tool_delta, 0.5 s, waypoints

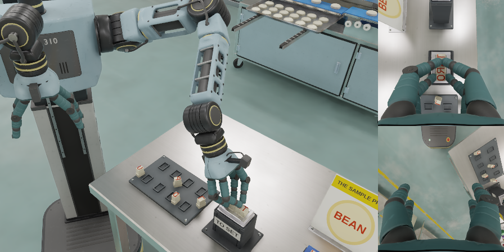R -299 497 616, 0 100 0, 97 0 26, 112, tips 19 -66 131, 19 66 131, -19 66 131, -19 -66 131. L 121 681 560, 38 87 -33, -66 0 -75, 0, tips 19 8 129, 19 -5 128, -19 -15 131, -19 15 131. Base. Camera 813, 1 63 78, 100 -2 0

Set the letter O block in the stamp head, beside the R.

R500500500 L500500500500500500514t500509502i500489502m500498500r500502499 B500500500
